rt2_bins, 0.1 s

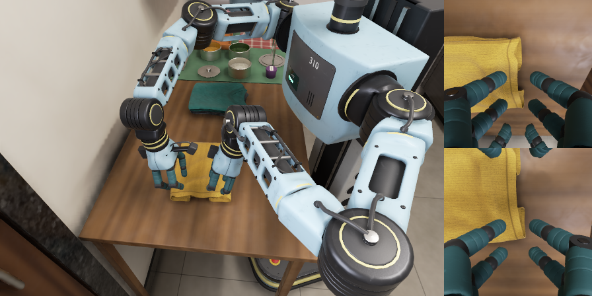R 479 65 89, -16 6 -99, 37 93 0, 24, tips 18 -20 131, 19 20 131, -19 21 131, -19 -21 131. L 374 106 91, 26 -11 -96, 38 93 -1, 25, tips 18 21 131, 19 -20 131, -19 -20 131, -19 20 131. Base. Camera 464 517 658, -17 -67 -72, -96 26 -2

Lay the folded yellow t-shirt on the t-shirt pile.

0 128 128 128 128 128 128 199 128 128 128 128 128 128 128 128 128 128 128 128 128 128 128 128 128 128 200 128 128 128 128 128 128 128 128 128 128 128 128 127 125 120
